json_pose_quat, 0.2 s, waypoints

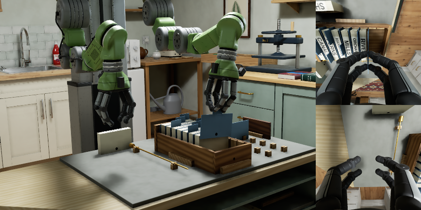R 514 -270 167, 0 0 -100, 0 100 0, 34, tips 18 -25 147, 18 25 147, -18 25 146, -18 -25 147. L 670 8 190, 0 -21 -98, 100 0 0, 0, tips 18 5 147, 18 -8 146, -18 -7 147, -18 6 146. Base. Camera 1612 -866 446, -81 56 -19, 57 82 -3
{"right": {"position": [0.514, -0.270, 0.167], "rotation": [0.000, 0.002, -1.000, -0.002], "gripper": 0.034, "thumb": [0.018, -0.025, 0.147], "index": [0.018, 0.025, 0.147], "middle": [-0.018, 0.025, 0.146], "ring": [-0.018, -0.025, 0.147]}, "left": {"position": [0.670, 0.008, 0.190], "rotation": [0.076, 0.704, 0.702, -0.077], "gripper": 0.000, "thumb": [0.018, 0.005, 0.147], "index": [0.018, -0.008, 0.146], "middle": [-0.018, -0.007, 0.147], "ring": [-0.018, 0.006, 0.146]}, "base": [0.000, 0.000, 0.000]}

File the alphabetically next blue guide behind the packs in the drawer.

{"right": {"thumb": [0.018, -0.025, 0.146], "index": [0.018, 0.026, 0.147], "middle": [-0.018, 0.026, 0.147], "ring": [-0.018, -0.026, 0.147]}, "left": {"position": [0.671, 0.008, 0.190], "thumb": [0.018, -0.005, 0.142], "index": [0.018, 0.005, 0.140], "middle": [-0.018, 0.008, 0.140], "ring": [-0.018, -0.007, 0.140]}}
